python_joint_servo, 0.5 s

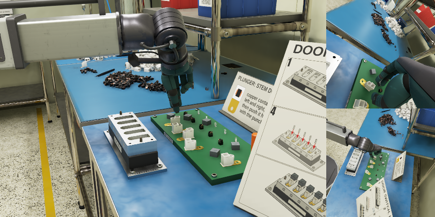R joints 11 91 164 36 -79 -88, 731 -29 75, 13 -6 -99, 34 94 -1, 24, tips 15 28 122, 23 67 123, 6 67 123, -8 31 78, -18 32 71. Torso joints 584. Base. Camera 420 -818 368, 31 89 -34, 94 -34 -4
arm.servo_j([0.200, 1.589, 0.164, 0.621, -1.386, -1.532])
arm.gripper.move(0.024)
arm.move_thumb(0.015, 0.028, 0.122)
arm.move_index(0.023, 0.067, 0.123)
arm.move_middle(0.006, 0.067, 0.123)
arm.move_ring(-0.008, 0.031, 0.078)
arm.move_little(-0.018, 0.032, 0.071)
torso.move(0.584)
base.move(0.000, 0.000, 0.000)

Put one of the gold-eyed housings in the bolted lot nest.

arm.servo_j([0.177, 1.568, 0.163, 0.621, -1.353, -1.518])
arm.move_index(0.023, 0.068, 0.123)
arm.move_ring(-0.009, 0.031, 0.078)
